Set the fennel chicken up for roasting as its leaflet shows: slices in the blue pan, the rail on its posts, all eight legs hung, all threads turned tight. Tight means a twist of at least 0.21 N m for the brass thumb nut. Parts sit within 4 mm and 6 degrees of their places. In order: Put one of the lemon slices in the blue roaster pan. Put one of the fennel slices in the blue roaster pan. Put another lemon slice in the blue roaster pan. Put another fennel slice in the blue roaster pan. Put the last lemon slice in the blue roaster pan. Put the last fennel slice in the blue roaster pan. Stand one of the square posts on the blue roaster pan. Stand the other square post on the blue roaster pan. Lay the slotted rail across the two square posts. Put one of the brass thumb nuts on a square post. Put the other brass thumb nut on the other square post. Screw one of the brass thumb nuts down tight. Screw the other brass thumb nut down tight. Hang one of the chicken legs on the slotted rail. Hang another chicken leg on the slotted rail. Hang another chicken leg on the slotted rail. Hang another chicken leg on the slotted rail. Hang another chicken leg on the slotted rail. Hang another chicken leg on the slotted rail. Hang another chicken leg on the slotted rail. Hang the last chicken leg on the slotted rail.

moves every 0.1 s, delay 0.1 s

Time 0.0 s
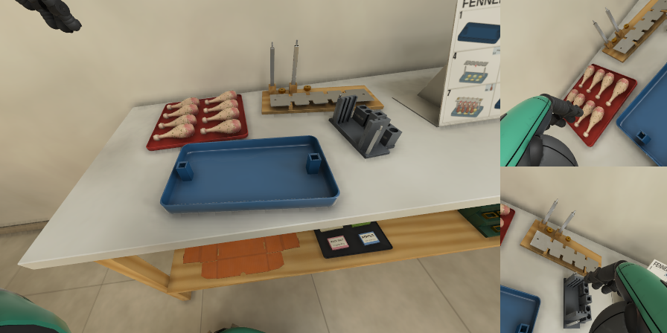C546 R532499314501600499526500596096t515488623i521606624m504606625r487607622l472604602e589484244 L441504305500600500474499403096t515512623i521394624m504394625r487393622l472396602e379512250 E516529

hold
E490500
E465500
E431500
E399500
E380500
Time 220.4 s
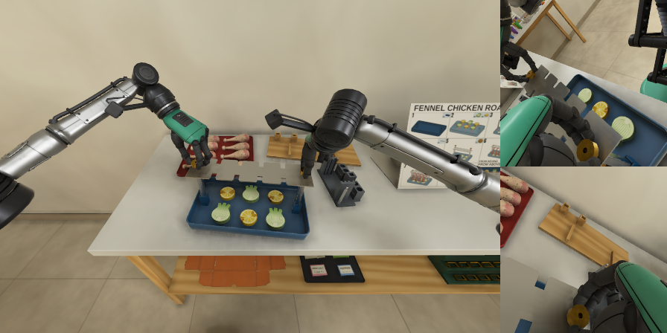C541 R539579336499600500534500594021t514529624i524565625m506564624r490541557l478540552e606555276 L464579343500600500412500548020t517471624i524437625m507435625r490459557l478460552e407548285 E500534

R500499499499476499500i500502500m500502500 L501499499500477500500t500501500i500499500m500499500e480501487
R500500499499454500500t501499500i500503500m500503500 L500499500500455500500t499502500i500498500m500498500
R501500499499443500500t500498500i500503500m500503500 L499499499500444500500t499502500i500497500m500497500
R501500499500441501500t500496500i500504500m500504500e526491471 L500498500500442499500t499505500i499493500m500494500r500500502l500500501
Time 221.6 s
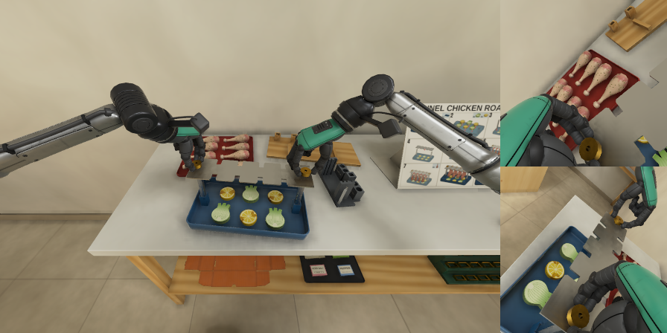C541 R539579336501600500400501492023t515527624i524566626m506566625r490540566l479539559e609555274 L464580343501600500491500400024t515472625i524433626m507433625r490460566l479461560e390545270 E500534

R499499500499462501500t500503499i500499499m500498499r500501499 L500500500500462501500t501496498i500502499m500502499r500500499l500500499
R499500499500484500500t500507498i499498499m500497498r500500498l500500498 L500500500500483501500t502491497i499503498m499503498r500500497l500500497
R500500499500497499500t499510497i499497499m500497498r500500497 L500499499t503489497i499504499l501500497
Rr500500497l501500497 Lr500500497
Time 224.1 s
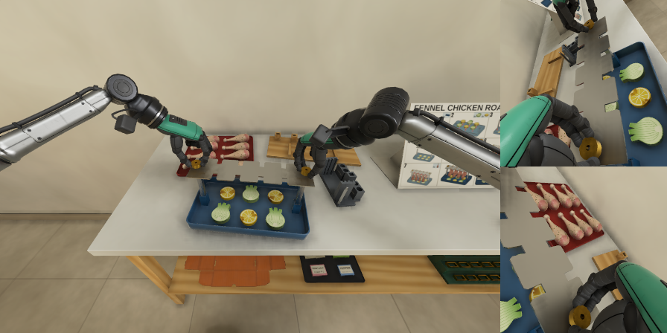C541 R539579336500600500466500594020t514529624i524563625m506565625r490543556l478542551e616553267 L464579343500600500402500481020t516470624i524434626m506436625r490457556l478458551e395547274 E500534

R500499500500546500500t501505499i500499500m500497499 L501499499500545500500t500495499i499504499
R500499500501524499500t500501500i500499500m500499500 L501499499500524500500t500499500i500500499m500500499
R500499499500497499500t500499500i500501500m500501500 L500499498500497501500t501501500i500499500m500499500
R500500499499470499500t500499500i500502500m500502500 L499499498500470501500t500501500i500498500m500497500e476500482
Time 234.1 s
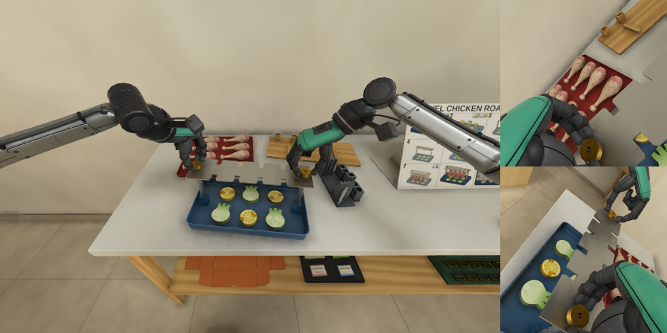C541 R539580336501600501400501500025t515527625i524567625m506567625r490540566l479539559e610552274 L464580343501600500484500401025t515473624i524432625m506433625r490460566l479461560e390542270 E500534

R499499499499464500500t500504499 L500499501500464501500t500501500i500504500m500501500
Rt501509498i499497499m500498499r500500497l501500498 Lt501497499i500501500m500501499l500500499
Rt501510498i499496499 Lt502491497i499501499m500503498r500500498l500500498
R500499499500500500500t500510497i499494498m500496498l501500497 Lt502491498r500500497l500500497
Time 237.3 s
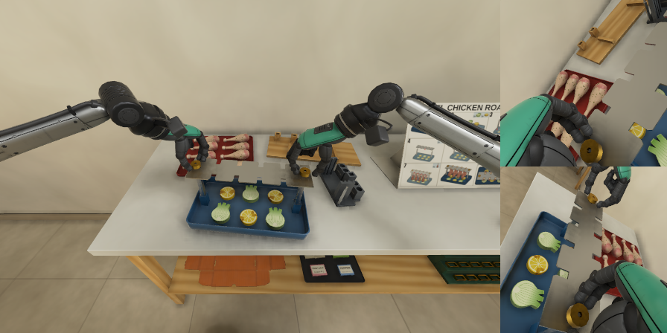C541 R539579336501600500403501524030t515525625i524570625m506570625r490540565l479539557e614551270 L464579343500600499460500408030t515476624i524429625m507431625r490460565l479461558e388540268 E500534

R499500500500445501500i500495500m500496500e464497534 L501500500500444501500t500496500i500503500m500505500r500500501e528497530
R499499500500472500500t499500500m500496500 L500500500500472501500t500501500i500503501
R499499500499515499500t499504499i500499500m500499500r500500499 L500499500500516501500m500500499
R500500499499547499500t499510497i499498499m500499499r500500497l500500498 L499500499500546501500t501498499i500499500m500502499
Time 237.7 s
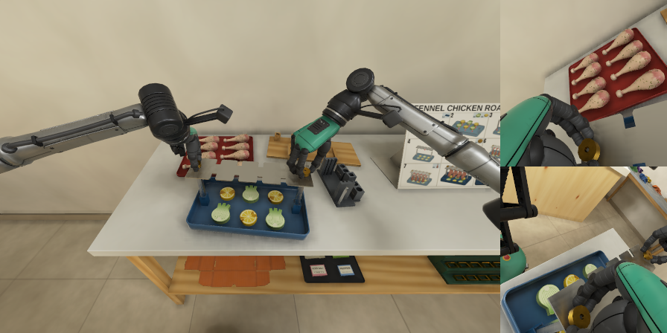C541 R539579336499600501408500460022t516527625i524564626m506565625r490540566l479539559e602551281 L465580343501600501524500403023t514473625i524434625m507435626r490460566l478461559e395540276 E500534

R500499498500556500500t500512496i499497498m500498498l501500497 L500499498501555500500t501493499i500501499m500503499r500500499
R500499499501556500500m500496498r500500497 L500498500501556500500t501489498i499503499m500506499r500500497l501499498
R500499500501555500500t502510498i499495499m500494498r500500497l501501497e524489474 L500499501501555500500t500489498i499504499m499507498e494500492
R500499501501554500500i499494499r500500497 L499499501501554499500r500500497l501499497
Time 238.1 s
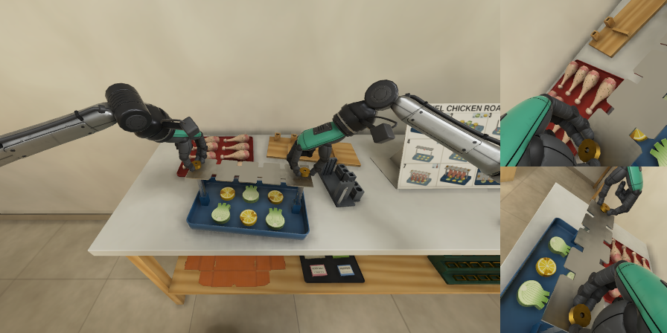C541 R539580336501600500404501530020t514531624i524565625m506567625r490540563l479539557e614551270 L465580343499600500456499410021t516471624i524435625m507436626r490460565l479461559e388541268 E500534

R500498501501553501500r500500497l500500498 L499499501500554499500t498490497m500507497r500500497
R500499500500554501500t502510497r500500497l500500498 L500499501500555499500l500500498
R500499501500556500500 L501499501500557499500r500500497l500500498
R500499501500558500500r500501497l500501498 L501499501500558499500
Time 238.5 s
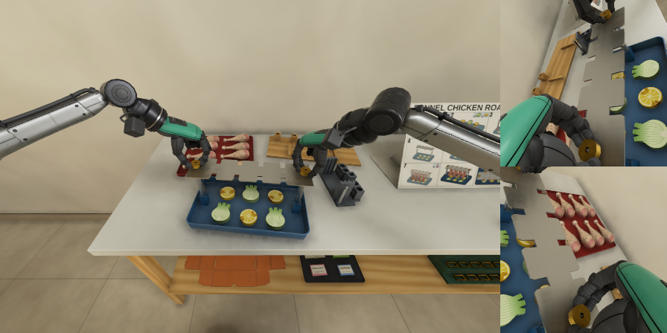C541 R539579336500600500451500587020t515530624i524564625m506566625r491540560l479540554e618548265 L464580343499600500406499465020t517471624i523436625m506436626r490460562l479460556e391543271 E500534

R499498501500559500500 L501499500500559500500t497490497r500499497l500499498e542498537
R500498500500554499500t502507498i500497499m500496499r500500499 L501499500500555500500t498493498i500502499m500505498r500500498l500500499
R500498500500533499500t501502500i500499500m500499500r500499501l500500501 L501499500500534499500t499498500i500501500m500501500r500500501l500500501
R500499500500506499500t500499500i500501500m500501500l500499501 L501499499500507499500t500501500i500499500m500499500
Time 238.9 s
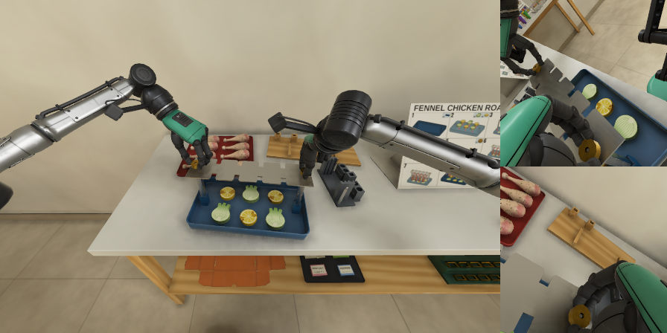C541 R539580336499600500528501596020t515530624i524564625m506566625r491541557l479541552e608550276 L464580343500600500410500543020t517471624i523436625m507436626r490459559l478460553e406544284 E500534

R500499499500476499500t500499500i500502500m500502500e516495486 L500499499500476501500t500501500i500498500m500499500
R500500499500454499500t500499500i500503500m500503500 L500499499499454501500t500502500i500498500m500498500
R501500499500444499500t500498500i500503500m500503500 L500499499499444500500t500502500i500497500m500498500e459498466
R501500499499442500500t500495500i500505500m500505500r500500502l500500501 L500499499500442499500t500505500i500495500m500494499r500500501l500500501
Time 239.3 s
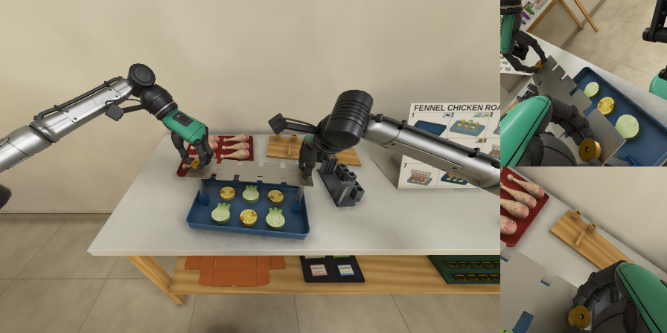C541 R539579336500600500506500600024t515527625i524566625m506568625r491540558l478540553e612549273 L464580343499600500402499522024t517473624i524434625m507434626r490459560l478460555e402544281 E500534

R501500500499443501500m500502500r500500503l500500504 L500499499500444499500t499504500r500500502l500500502
R501500500500445502500i500503500m500501500r500499503 L500500499500446499500m500497500
R500500500500446502500r500500502l501499504 L500499500500447499500t499501500r500500502l500500502
R500500500500447501500t500503500i500499500m500499500r499501505l501499503 L501500499500448500500t499498500r500500504l501501503
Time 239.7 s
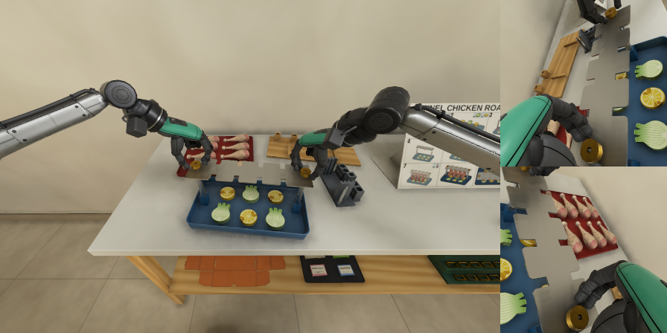C541 R539579336501600500433501574033t515523625i524571625m506571625r491539561l478540556e618548265 L464580343499600500416499445034t516477624i524429625m507428625r490459562l478460556e389542269 E500534

R500500500499445501500t500506500i500495500m500495500 L501500500500446500500t499494500i500506500m500506500
R500500500499443501500t500506500e474504530 L501500500500444500500i500509501
R499500500499442501500t500506500i500495500m500495500 L500500500500442500500t500495500i500504501m500506500
R499499500500442501500t500501500 L500500500500442501500t500499500i500502500m499502500
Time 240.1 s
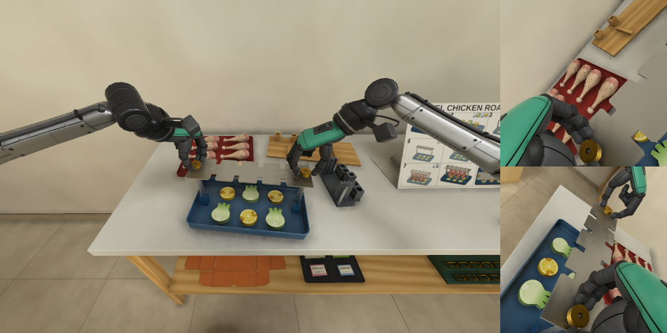C541 R539579336501600500400501506025t515527625i524567625m506567625r490540566l479539559e611551273 L464580343500600500477500403025t515473625i524433625m507433626r490460566l479461559e389540269 E500534

R499500500499458501500t500504498m500499499r500500499 L501500500500457501500t501496499m499502499r500500499
R499500500499480500500t500509497i499497498m500497498r500500497l500501498 L501500500500480501500t502491497i499503498m499504498r500500497l500500498
R500499499i499497499l501500497 Lt501490498i499503499l501500497
Rt499506499i499498499r500500497l501500497 Lt501491498i499504499m500506498r500500497
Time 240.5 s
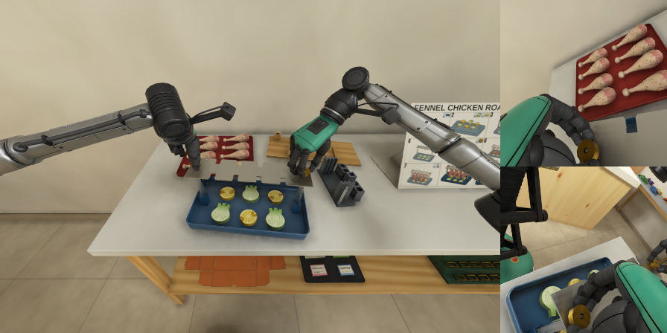C541 R539579336499600500413499451021t516529624i524565625m506566625r490540566l479539559e600551283 L465579343501600501534500406022t515472624i524435625m506434626r490460565l479461559e398541278 E500534

Rt499505499r500500497l501500498 Li500504499r500500497l501499497
Rl500500498 Lt500494498i500503499m500505498r500500497
Rr500500497l500500498 Lt500495499i500502500r500500497l500500498
L499500500m500504499r500500497l500500498
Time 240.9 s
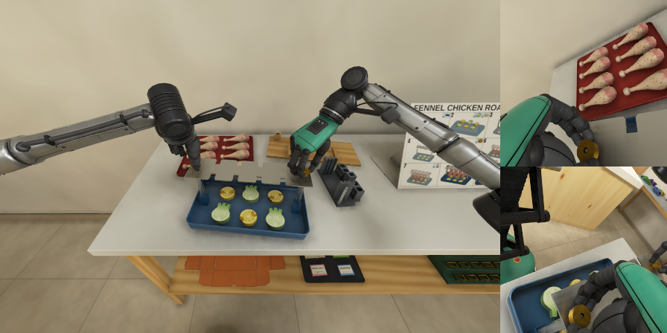C541 R539579336500600500413500450020t516530624i523565625m506566625r490540561l479539555e600551283 L465580343500600501535501406020t515471624i523437625m506435625r490460561l479460555e398541278 E500534

Rr500501498l500501498 Lt500494499r500499498
hold
Ll500499499
Rt499505499r500501499l500501499 Lr499499499
R500499500500506500500 L499500499500506500500
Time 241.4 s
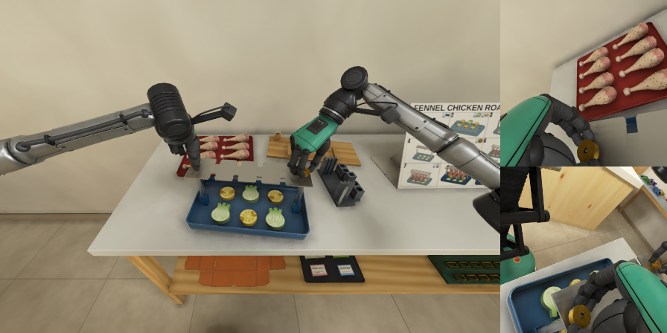C541 R539579336500600500413500450020t516530624i523565625m506566625r490541559l479540553e600551283 L464580343500600501535500406020t515471624i523437625m506435625r490459558l479460553e398541278 E500534

R500499500500526500500 L499500499500526500500
R500499499500545499500e533499472 L499500499500545500500e475498474
R500499499500555500500 L500499499500555500500t499492498i500502499m500504498r500499499
R500499500501557500500t501507498i500497500m500495499r500501499 L500499500501556500500t499491498i500503499l500499499
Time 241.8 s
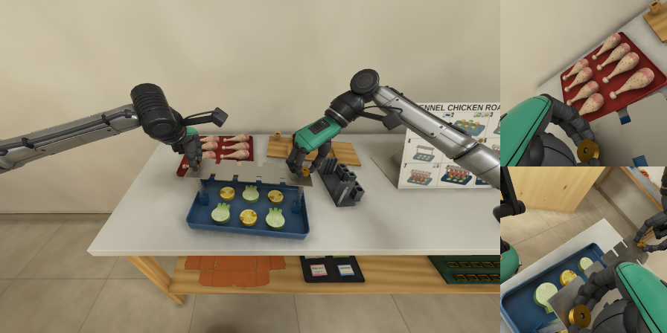C541 R539579336500600500404500472020t515530624i523564625m506566625r490542558l478541552e606551278 L464580343500600500512500401020t516471624i524437625m506435625r490458558l478459552e392540273 E500534

R500499501501556500500t501508498l500501499 L499499501501555499500m500505498
R500499500501554500500r500501498 L499499501501554499500r500499499
R500499500501554501500t501508498m499494498 L499499501501554499500t498492498l500500499
R500499500500554501500t501509498i499496499 L500499501501555499500
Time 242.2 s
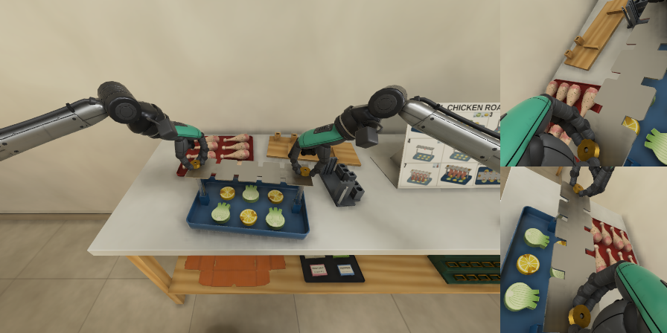C541 R539579336501600500417501556020t515530624i524564625m507566625r490543557l478542551e617548266 L464580343499600500432499427019t516470624i524436625m506435625r490457557l478458552e388541267 E500534

R500499501500555500500e495496508 L500499501500555499500e521505524
R500499501500556500500m500494498 L501499501500556499500
R500499501501557500500 L501499501500557499500
R500499500500553499500t501507498i500497499m500496498 L502499500500554499500t498494498i499503499m500504499
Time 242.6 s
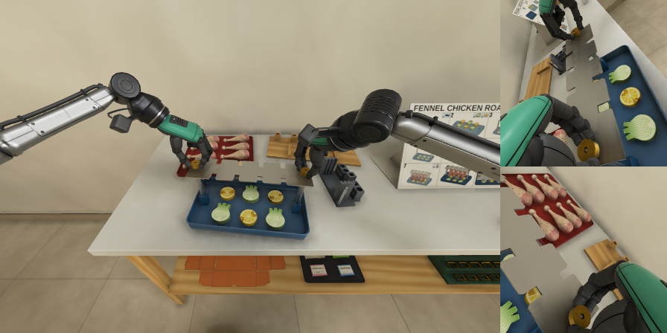C541 R539579336500600499470501595020t515530624i523564625m506566625r490543556l478542551e616547268 L464580343499600500401499485020t516470624i524436625m506435625r490457556l478458551e396544276 E500534

R500499500500533499500t500502500i500499500m500499500 L502499500500534499500t499498500i500501500m500501500
R500499500500509499500t500499500i500501500m500501500 L502499500500509500500t500501500i500499500m500499500e508496507
R500499499500480499500i500502500m500502500e513495488 L501499500500479501500t500501500i500498500m500498500
R500500499499457499500t501499500i500503500m500502500 L500499500500457500500t500502500i500498500m500498500
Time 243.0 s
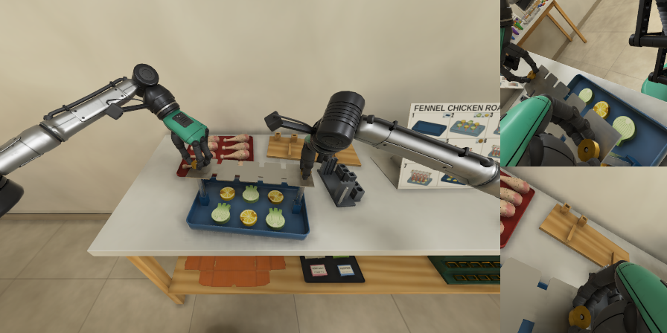C541 R539580336499600501527500596021t514529625i524563625m506566625r490543556l478542551e608549276 L464580343501600500410501543021t516471625i524436625m506435626r490457556l478458551e406544284 E500534

R501500499499446500500t500498500i500503500m500503500 L499499499499447500500t500502500i500497500m500497500
R501500500499444500500t500494500i500506500m500505500r500499501l500499501 L500499499500445499500t500505500i500495500m500495500r500501501l500501501
R501500500500444501500m500503500r500499504l500500503 L501500500500445499500t499505500i500495500m500496500r500500503e473491471
R501500500500445501500l500499504 L500500500500446499500m500498500r500502506l501502505
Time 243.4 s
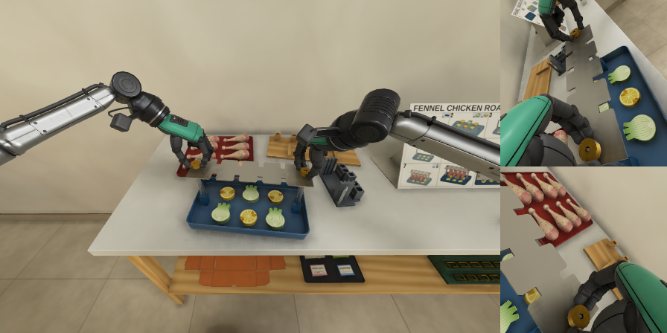C541 R539579336501600499461501592028t515526625i524568625m506570625r490542556l478542551e617547267 L464580343499600500403499476028t516474625i524432625m506431625r490457556l478459551e393544273 E500534

R501500500500446502500t500499500r500499507l501497504 L500499499500447499500r500501503l501501504
R500500500500446502500t500503500i500499500m500499500r500499507l501498506 L501499499500447500500t500497500i499502500m500502500r500502507l501501507
R499500500499446501500t500506500i500496500m500495500 L501499499500446500500t500494500i499505500m500506500
R499500500499445501500t500506500 L501500500500445500500i500505500
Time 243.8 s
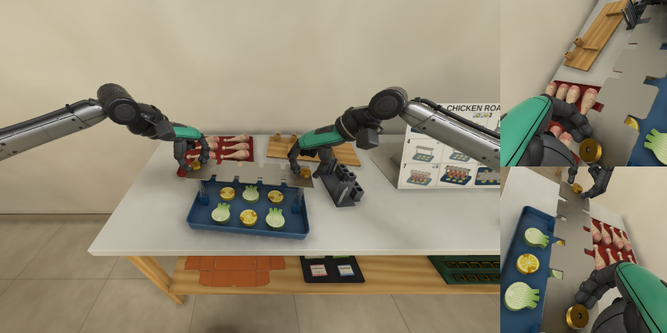C541 R539580336501600500408501539033t515523625i524571625m506571625r490541564l479539557e616549268 L464580343500600499446499416033t515477625i524429625m506429626r490459562l478461556e388540267 E500534

R499499500499444501500t500505500i500496500m500495500e467501534 L501500500500444500500t500495500i500505500m500506500e521497526
R499500500499447501500t500500499i500496500m500495500 L501499501500447501500t500496500i500505500m500504500
R499499500500480500500t500499500i500496500 L501499500501480501500t500496499i500501500m500502499r500500499
R500500500500523499500t500503499i500499500m500500499 L501499500501523501500t502491497i500502499m500503498r500500497l500500497
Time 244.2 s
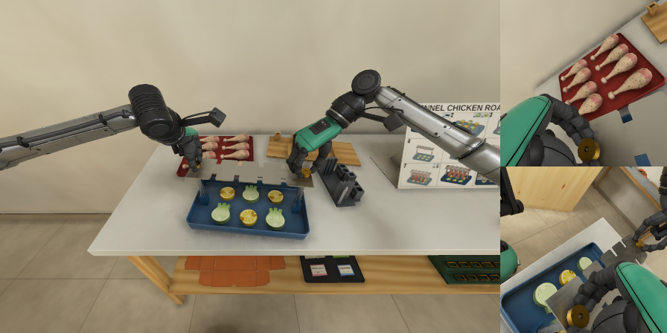C541 R539579336500600500407500465023t515527625i524566625m506565625r490541566l479539560e604550280 L464580343501600500520500402022t514472625i524435626m506435626r490460566l479461560e395539275 E500534

R501500498500550499500t500509498m500499499r500500498l500500498e533498469 L499499499500550501500t502489497i499503499m500503498l501500497
R500499498500557500500t501512498i499497499m500497499r500500497l501500497 L499498499501556501500t501489497i499505499m500504499r500500497
R500499500500556501500t501510498m500497499 L500498500501556500500r500500497l501499497
R500499501500555501500t502509498i499494498m500496498r500500497l501501497 L500498501501555499500
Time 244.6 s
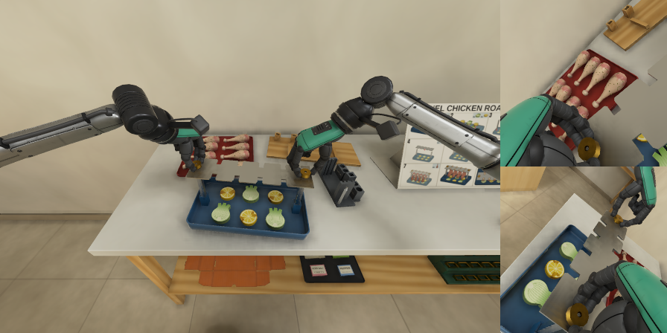C541 R539580336501600500400501504021t514529624i524566626m506564625r490541565l479539559e612550272 L464580343500600499480499402020t516471624i524434625m506436625r490460563l479461557e389540269 E500534

R499499500500554500500i499493498m500495498r500500497 L500498502501554499500r500500497l500500498e503502504
R499499499501554500500l500500498 L500498501501554499500r500500497l500500498
R499499500501555500500t503509498m500496499r500500497l500500498 L500498500500555499500
R499498500501557500500e489498516 L501498500500557499500t498490497r500499497l500499498
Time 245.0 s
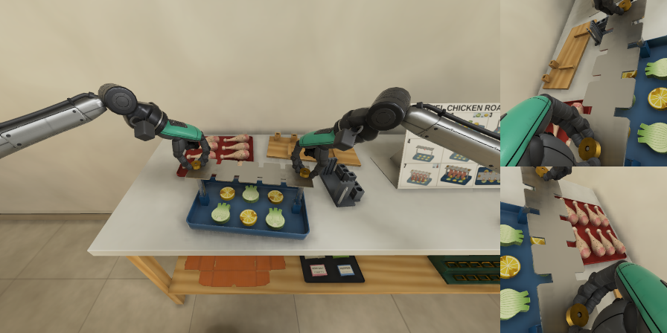C541 R539580336501600499438501578019t514529624i524565625m506563624r491541561l479540555e618547265 L464580343499600500413499451020t517471624i524435626m506436625r490460560l479460554e389542269 E500534

R499498501501558500500t503510498r499500497l500501498 L501498501500559499500
R499498501501559500500 L502498500500560500500
R499498500501551499500t502506498i500497499m500498499r500500499l500500499 L502498500500551500500t499495499i500504499m500502499e541495531
R499498500500529499500t500501500i500499500m500499500r501500501l500499501 L502498499500528499500t500499500i500501500m500501500r500500501
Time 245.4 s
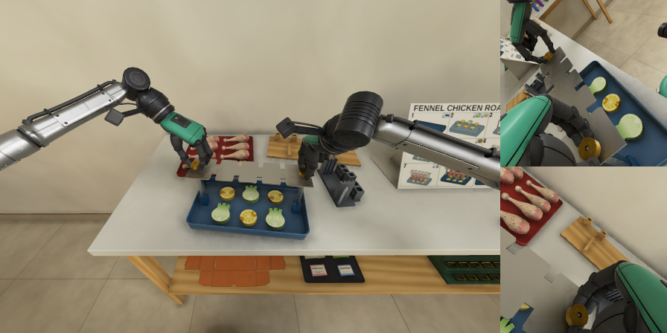C541 R539580336499600499514501599019t514529624i523565625m506563625r490540558l479541553e611548274 L464580343500600500404500530020t516470624i524435626m506436625r490459557l478459552e403544282 E500534

R499499500500508499500t500499500i500501500m500501500 L501498499t501501500i500499500m500499500l500500501
Rt500499500i500502500m500502500r500500501 L500498498500500500500t500501500i500498500m500498500
R500499499500498499500t501499500i500503500m500503500 Lt500502500i500498500m500497500
Rt501498500i500503500m500503500 Lt500502500i500497500m500497500
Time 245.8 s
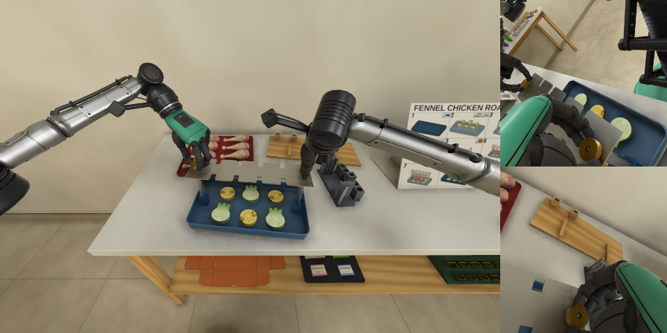C541 R539580336500600500537500593023t513527625i524566625m506564625r491540559l478540554e606548278 L464580343501600500414500551023t516473624i524433626m506435625r490459558l478459553e408543286 E500534

Rt501495500i500504500m500505500r500500502l501500502 Lt500505500i500495500m500494500r500500502l500500501
Rm500505500r500500503l500500503 Lt499504500r500502503l500500503
Rr500500504l500500503 Li500498500r500502503l501502505
Rr499500504l500500503 L500500500500499500500r500502503
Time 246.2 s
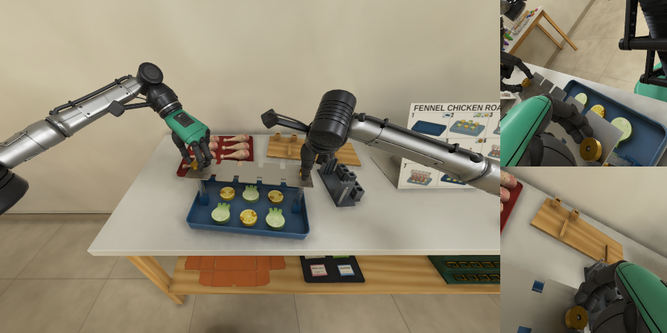C541 R539579336500600500536500593031t514523625i524570625m506569625r491540561l479540555e606548278 L464580343500600500414500551032t516476624i524429626m506430625r490460560l478459554e408543286 E500534

Rr500500502 Lr500500502l501501503
Rr500500502l500500502 Lr500500502l500500502
hold
Lr500500502
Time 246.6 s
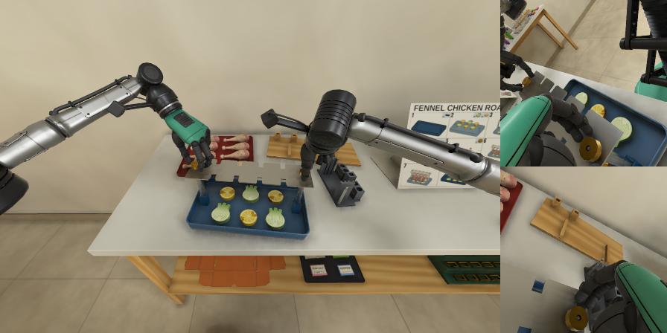C541 R539579336500600500536500593034t514522624i524571625m506571625r490540565l478540559e606548278 L464580343500600500414500550034t515477624i524428626m506428625r490461564l479461559e408543286 E500534

Rr500500501 Lr500499501
R500500500 Lr500499501
Lr500499501
hold
R500500499
R500500499500499500500 L500499499500499500500
R500500500500481500500e515495487 L500499500500482500500
R500500500500459501500 L500499500499459500500
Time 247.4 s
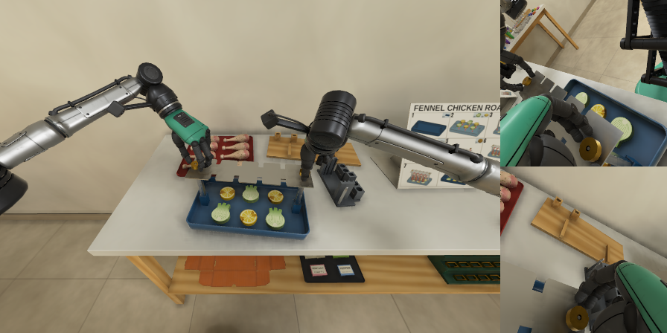C541 R539580336500600500533500594034t514522624i524571625m506571625r490540566l478540559e606548278 L464580343500600500412500548034t515477624i524428626m506428625r490460565l479461559e408543286 E500534

R501499499500445501500 L499499499499445500500
R501499498500441501500 L499499498500441500500e461496464
R501499499501442501500 L500499499501443499500
R501499501501445501500 L500499500500445499500
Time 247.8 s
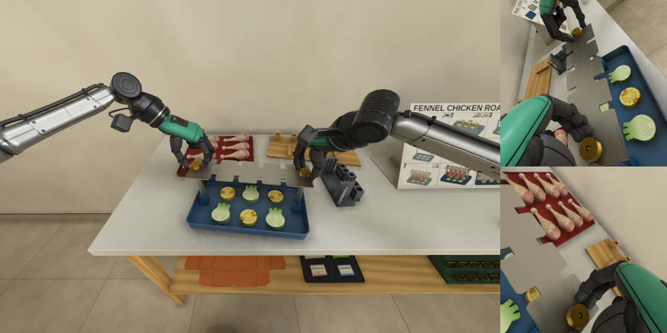C541 R539580336501600499459501591034t515522624i524571625m506571625r490540566l478540559e617547268 L464580343499600500403499475034t515477624i524428626m506428625r490460565l479461559e394543275 E500534

R501499501500447501500 L501500500500447499500
R500500501500448501500 L501500500500448499500
R499499500500455502500 L501499500501456499500
R499499500500474502500 L500499500501474500500
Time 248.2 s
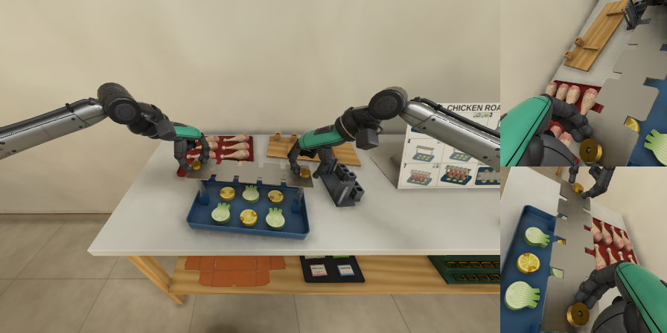C541 R539580336501600500412501548034t515522624i524571625m506571625r490540566l478540559e617548267 L464580343500600499439499421034t515477624i524428626m506428625r490460565l479461559e388540267 E500534

hold
hold
hold
hold
L500500499t500498500i500504500m500502500
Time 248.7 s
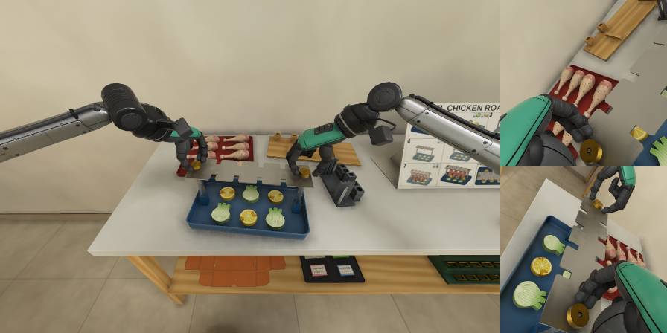C541 R539580336500600500404500527034t515522624i524571625m506571625r490540566l478540559e615549269 L464580343500600500458500409034t515477624i524428626m506428625r490460565l479461559e388540267 E500534

L501500497t500495500i500507500m500505500
Li500507500m500505500
Lt500496500i500507500m500505500
Lt500496500i500507500m500505500
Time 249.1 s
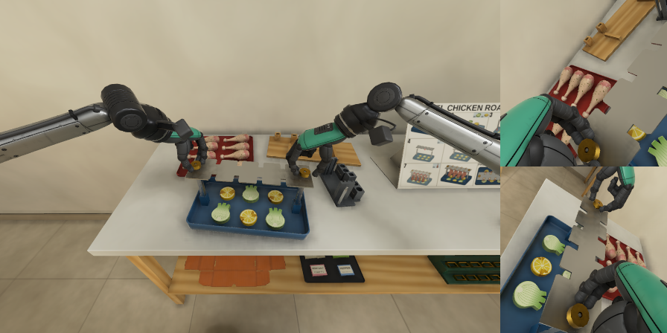C541 R539580336500600500404500527034t515522624i524571625m506571625r490540566l478540559e615549269 L465580342500600500458500409024t515473624i524435626m506433625r490460565l479461559e388540267 E500534

Lt499500500i500502499m500505500
Lt500499500i499503499m500501500
L500500499500503500500t501488497i498508498m500504498r500500499l500500499
L499500499500516500500t502477493i498514496m500509496r500500497l500500497
L499499500500528500500t503470489i498517494m499513494l501500497
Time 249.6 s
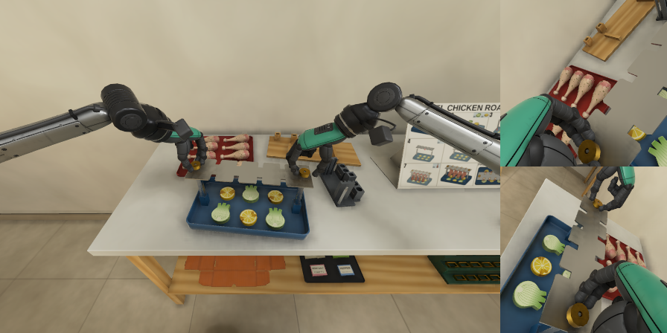C541 R539580336500600500404500527034t515522624i524571625m506571625r490540566l478540559e615549269 L465580342500600500457500410022t515473625i524437626m506436626r490460565l479461559e388540267 E500534

L499499500500529500500r500500497
L500499500500524499500i496518493m499513494r500500497l501499498
L500499500500521499500i496517494l501499498
L500499500501520500500t501473490r500500497l500500498
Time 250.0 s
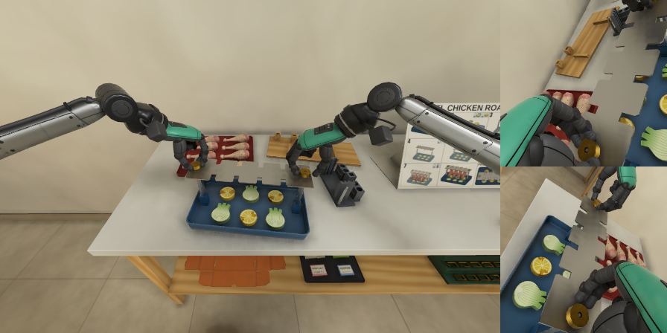C541 R539580336500600500404500527034t515522624i524571625m506571625r490540566l478540559e615549269 L464580342500600500430500429017t516470624i525438626m505437625r491460562l479461556e388541267 E500534

L500499500501520500500r500500497l500500498
L500499500500520500500
L500499500500519500500r499499498l500499498
L500499500500519500500
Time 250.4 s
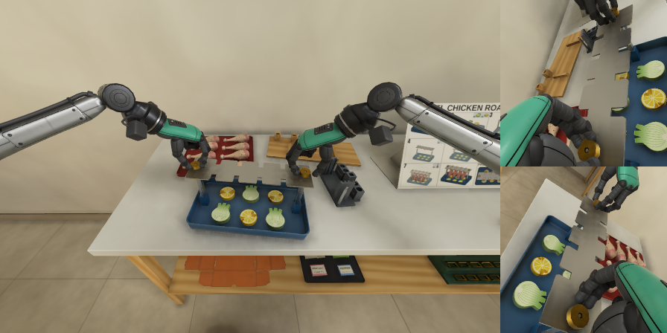C541 R539580336500600500404500527034t515522624i524571625m506571625r490540566l478540559e615549269 L464580342500600500411500455017t516470624i525439626m505437625r491460558l479460553e389543269 E500534

L500499500500519500500e508499510
Re501496500 L500499500500520500500r500499499l500499499
L500499500500520500500
L500499500501518500500
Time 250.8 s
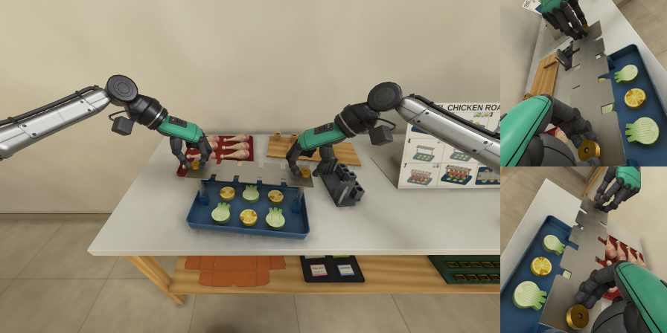C541 R539580336500600500404500527034t515522624i524571625m506571625r490540566l478540559e615548269 L464580342500600500402500481017t517470624i525439626m505438625r490459557l479459552e393543273 E500534

L500499500501512500500r500498499
hold
hold
hold
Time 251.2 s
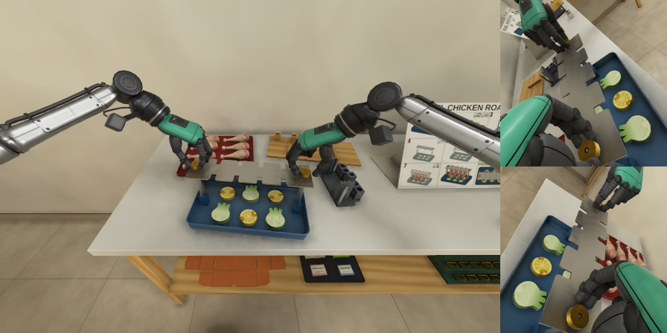C541 R539580336500600500404500527034t515522624i524571625m506571625r490540566l478540559e615548269 L464580342501600500400501499017t517471624i525439626m505438625r490457556l478458551e396544276 E500534

Lt500472490
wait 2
L500499500500499500500t499486496i498509498m501506498
L501499500500498500500t500500499i500501500m500501500
L501499500500498500500t500501500i500499500m500499500
L500499499500496500500t500501500i500499500m499499500
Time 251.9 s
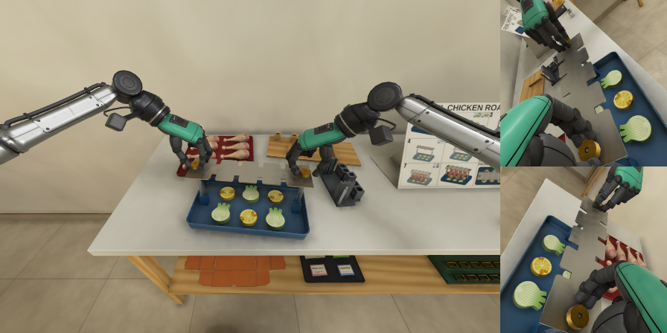C541 R539580336500600500404500527034t515522624i524571625m506571625r490540566l478540559e615548269 L464580342501600500400501497018t516471625i526438626m506437625r490457556l478458551e395544276 E500534

L500500499500480500500t500501500i500498500m500498500
L500500500499461500500t500501499i500497499m500497499
L499500499499451500500t499506500i500490499m500492500r500501504l500501501
L500499499500449500500t499506500i498492499m501494500l500502505
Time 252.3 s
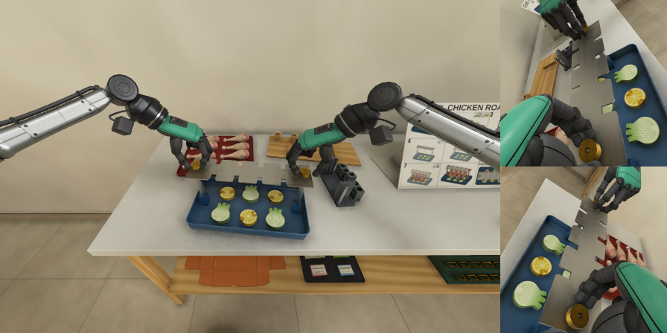C541 R539580336500600500404500527034t515522624i524571625m506571625r490540566l478540559e615548269 L464580342500600500405500469024t516474624i526436626m505435625r490457556l478458551e391543271 E500534

L500499499500449500500t499503500r500502507l500501504e491489489
L501499500500452500500i498500500l500501503
L501499500501468500500r499499503l500500502
Li500501500r500500502
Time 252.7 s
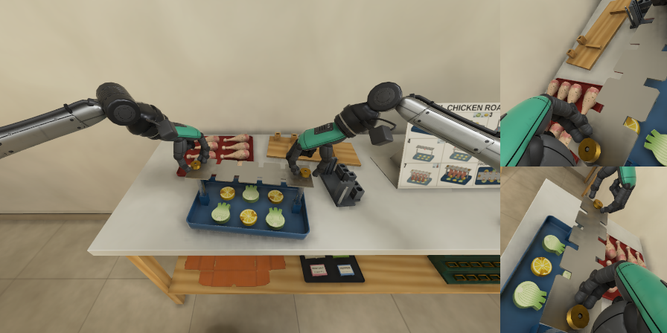C541 R539580336500600500404500527034t515522624i524571625m506571625r490540566l478540559e615548269 L464580342500600500448500415035t515479624i524428625m506429625r490459563l478460555e387539267 E500534

Lr500500502l501500502
hold
Ll500500502
Lt500499500r500501501l500500502
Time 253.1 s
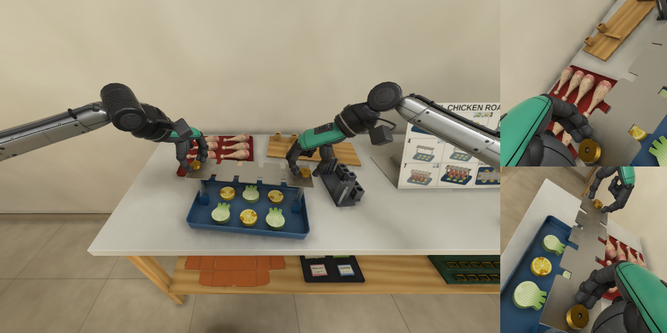C541 R539579336500600500404500527034t515522624i524571625m506571625r490540566l478540559e615548269 L464580342500600501458501409035t515478624i524429625m506429625r490459565l479460558e388539267 E500534

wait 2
Lt499496500i500505500m500505500
hold
L500500499t500496500i500505500m500505500
Lt500496500i500505500m500505500
